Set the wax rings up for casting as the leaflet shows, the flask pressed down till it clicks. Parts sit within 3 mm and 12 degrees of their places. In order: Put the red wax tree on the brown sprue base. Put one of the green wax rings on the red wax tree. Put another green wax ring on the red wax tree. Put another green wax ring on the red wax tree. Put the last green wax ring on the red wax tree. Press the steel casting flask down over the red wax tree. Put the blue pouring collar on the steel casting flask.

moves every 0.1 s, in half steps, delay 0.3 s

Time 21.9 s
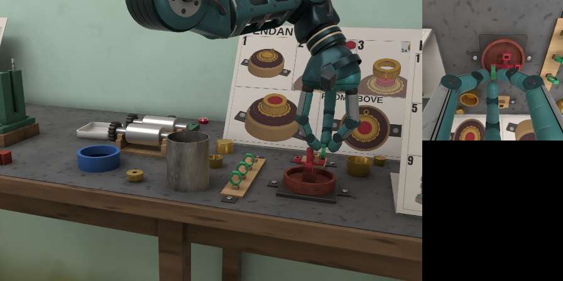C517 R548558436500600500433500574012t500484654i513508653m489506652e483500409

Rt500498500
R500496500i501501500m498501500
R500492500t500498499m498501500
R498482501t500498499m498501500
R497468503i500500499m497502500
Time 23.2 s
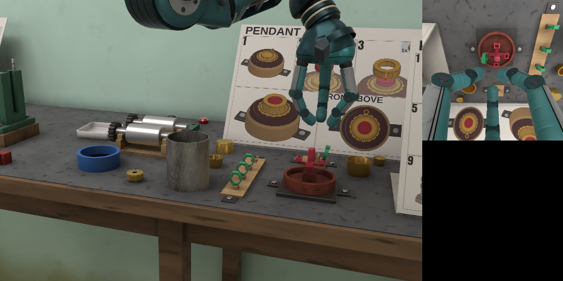C517 R546548439500600500433500574023t500477652i514508652m483510653e483499411

R479500512500470500500t500504499i498499498m506497498
R467506520500454500500t500502500i503502500m501500500
R461512525500442500500t500501499i500500499m501499499
R457516526500436500500t500501501i503502501m497501501
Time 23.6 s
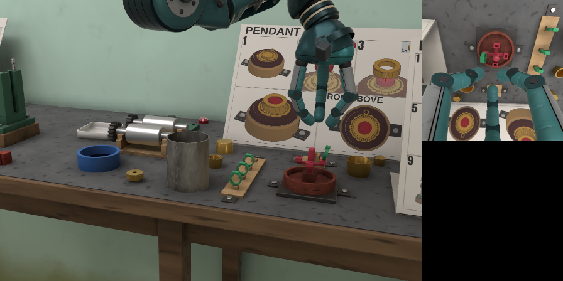C517 R545548439500600500427500569022t500477652i514508652m483510652e482500410

R455520527500434500500
R455522527500434500500
R455524527501434502500t500501500
R455524527501434502500
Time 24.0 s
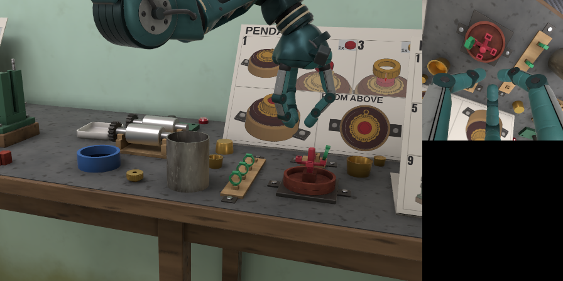C517 R536551445500600500405500531021t500480652i515509652m485509652e473505407

R457522526502434499500
R455524527502432499500
R457528526501436502500
R467540520501450502500
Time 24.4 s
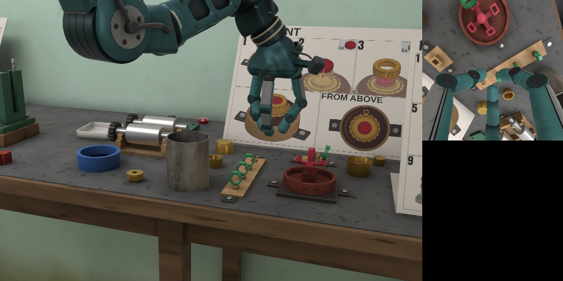C517 R526556451500600499402500480022t500481653i516509652m483510653e465510401

R477552514501466502500
R487548506501482502500
R496536501
R500518500
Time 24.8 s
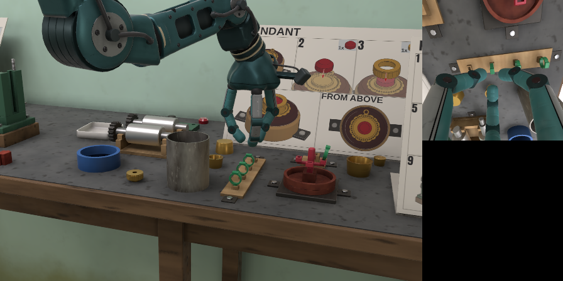C517 R517564456500600500419500441022t500481653i516509652m483510653e460512397

hold
R502500499
hold
R500500500t500503500i498499500m503498500
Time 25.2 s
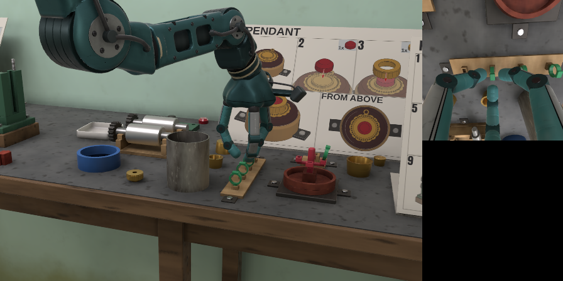C517 R516570456500600500422500437022t500481653i516509652m483510653e459512396

Rt500506500i496498500m505497500
hold
Rt500506500i496498500m505497500
Rt500506500i496498500m505497500
Rt500506500i496498500m505497500
Rt500500499i500500499m505497500
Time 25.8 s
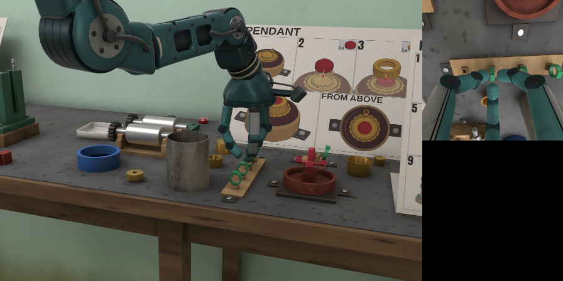C517 R516570456500600500422500437014t500486653i514508652m487507653e459512396

Rt500502499i498499499m504498499
Rt500506497i494496497m505497497
Rt500508497i492495496m505497496
R500498500t500506498i493496497m504498497
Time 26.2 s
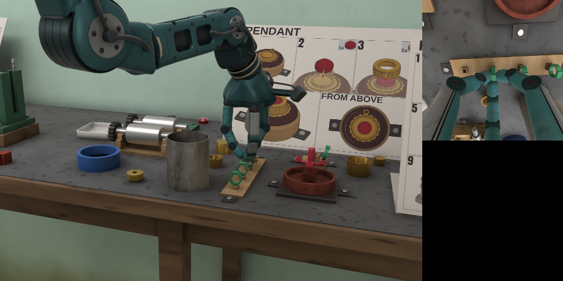C517 R516570456500600500422500437007t500489654i512507653m492505653e459512396

R502482499500502500500
R503466497500506500500
R506462495499518498500
R508464494500528500500
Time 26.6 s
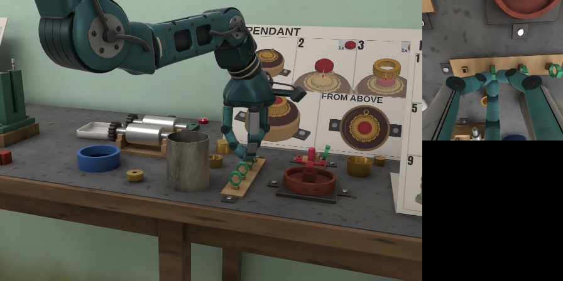C517 R516570456500600500422500437004t500490653i512507653m493504652e459512396

R509468492500532500500
R511472491500536500500t500506497i493495496
R512474493500536500500i493495496
R512476490498536501500i493495496
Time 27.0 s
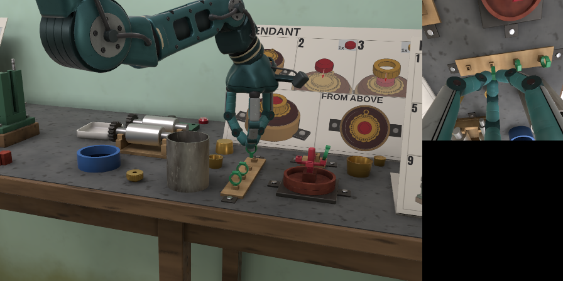C517 R518562455500600500415500447004t500490653i512507653m493504652e459512396

R514478488498536501500i494495497
R514480488499536498500i494495497
R512484490499536498500i493494496
R512486490500536500500i493494496
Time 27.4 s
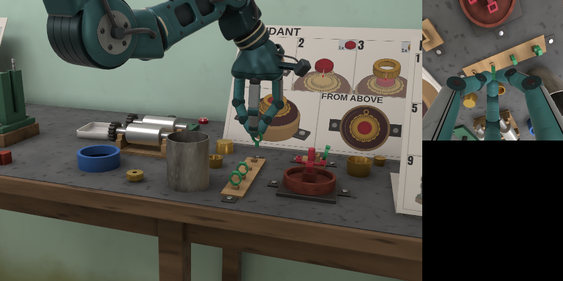C517 R520556453500600501404500472004t500490653i512507653m493504652e461511399

R514488488498536501500i493494496m504498498
R514490488498536501500t501506497i493494496m504498498
R515490490500536500500i493494496m504498498
R515492487500536500500t501507497i493494496m504498498
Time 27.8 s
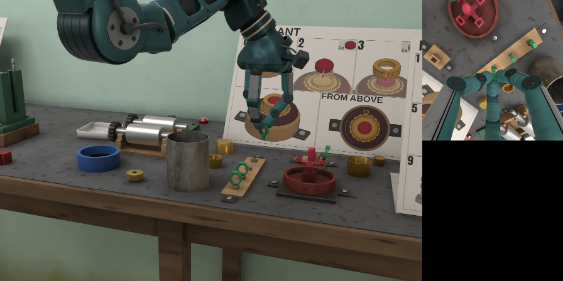C517 R523553451500600501400500500004t500490653i512507653m493504652e463510402

R515492487498536501500i492493496m504498498
R515494487498536501500i492493496m504498498
R517494486499534498500t501507496i492493495
R520496483499534498500t501507496i492493495m504498498
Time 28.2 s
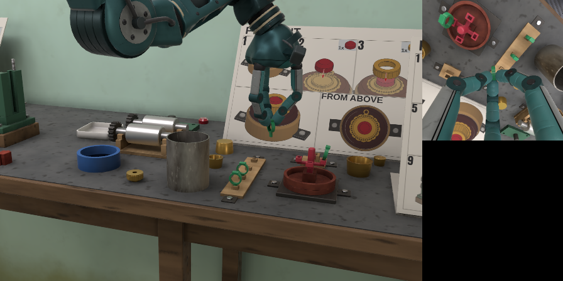C517 R526550448500600501404500528004t500491653i512507653m493504652e467508405

R525496479500536500500t501507496i492493495m504498498
R529500476500536500500t501507497i493493496m504499498
R532506473498532501500t501507497i493493495
R531512474498528501500t501507497i493493495m504499498
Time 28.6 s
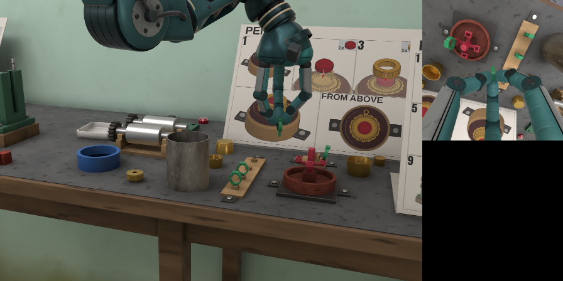C517 R530549445501600500415500553004t500491653i512507653m493504652e471506407

R520524483500518500500t501507496i493493495m504499498
R506532495t501507496i493493495m504499498
R500522500t501507496i493493495m503499498
Rt501507497i493493496
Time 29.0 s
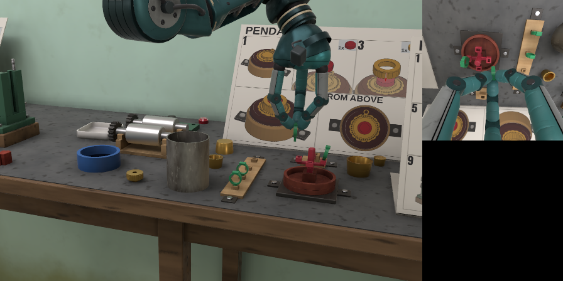C517 R537550439500600500431500572004t500490653i512507653m493504652e477503409

Rt501507497i493493496
Rt501507497i493493496m503499499
Rt501507497i493493496m503499499
R501504502t501507497i492493496m503499499
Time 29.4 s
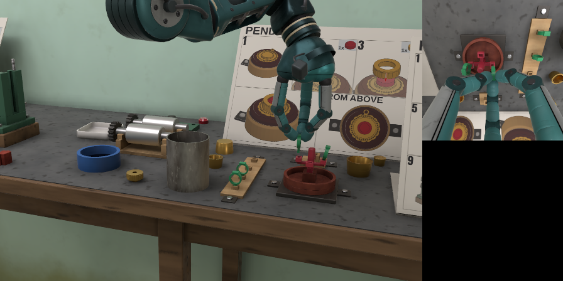C517 R538555439500600500433500574004t500491653i512507652m493504652e477503408

R501508502t501507497i493493496
R501508502t501507496i493493495m504499498
R500506500t501507496i493492495m504499498
Rt501507496i493492495m503499498
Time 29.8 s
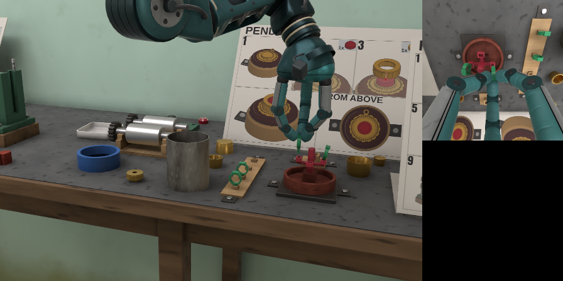C517 R538555439500600500433500574004t500491653i512507653m493504652e477503408

R500504500t501507497i493492496m503499499
R500504500t501507497i493492496m503500499
R500504500t501507497i493492496m503500499
R500504500t501507496i493492495m503499498
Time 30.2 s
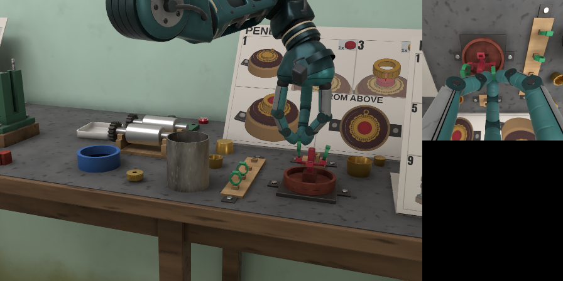C517 R538557439500600500433500574004t500491653i512507652m493504652e477503409

R500504500t501507496i493492495m503499498
Ri493492495m503500498
Rt501507497i493492496m503500499
R500500500t501507497i493492495m503500499
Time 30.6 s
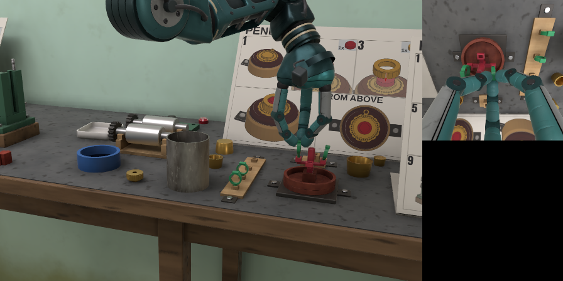C517 R538558439500600500433500574004t500491653i512507653m493504652e477503409

Rt501507497i493492495m503500499
Rt500498500i502501500m498501500
hold
Rt500498500
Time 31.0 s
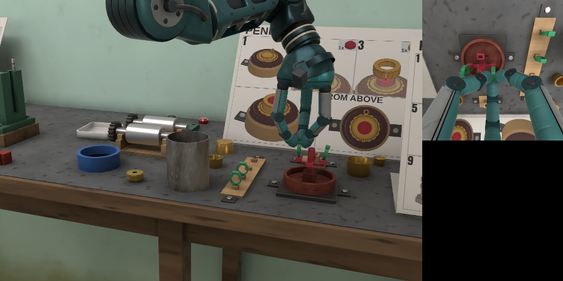C517 R538558439500600500433500574004t500491653i512507653m493504652e477503409

Rt500498500i502501500m498501500
Rt500499500m498501500
Rt500501500i502501500
Ri502501500m498501500
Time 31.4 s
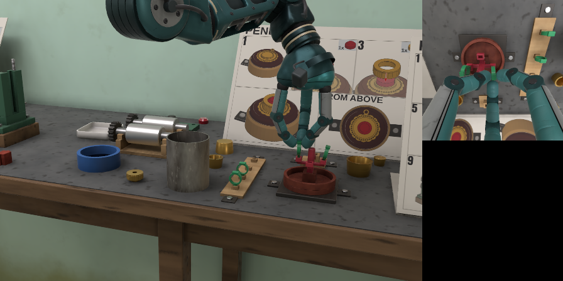C517 R538558439500600500433500574008t500488653i514508653m491505652e477503409

Rt500502500m498501500
Ri502501500
Rm498501500
Ri502501500m498501500
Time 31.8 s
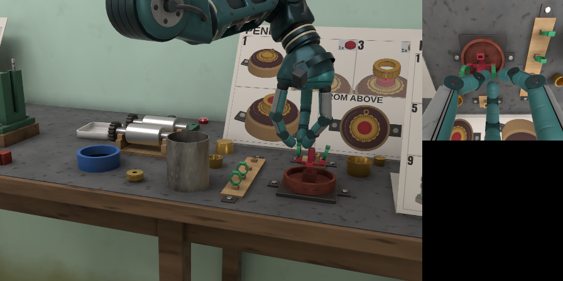C517 R538558439500600500433500574011t500488653i515509653m489506652e477503409

hold
Ri502501500m498501500
Rm498501500
Ri502501500m497501501
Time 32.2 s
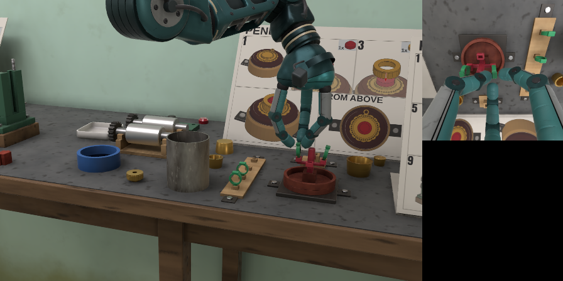C517 R538558439500600500433500574013t500489653i517510653m487507652e477503409

R500496500m497502501
R500488500
R498474501
R497462505
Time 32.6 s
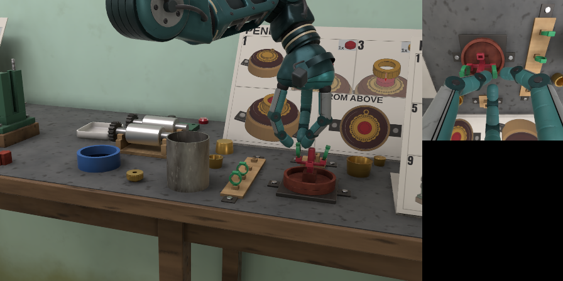C517 R538558439500600500433500574017t500489653i519511653m485509652e477503409

R492460512
R487466519
R492480515
hold
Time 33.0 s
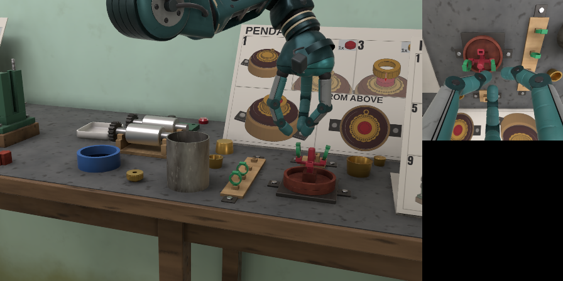C517 R538552440500600500433500574019t500489653i520512653m483510653e477503409

hold
hold
R483502501500492500500t500493500i496497500m501499500
R466504503500484500500t500491500i497498500m500500499
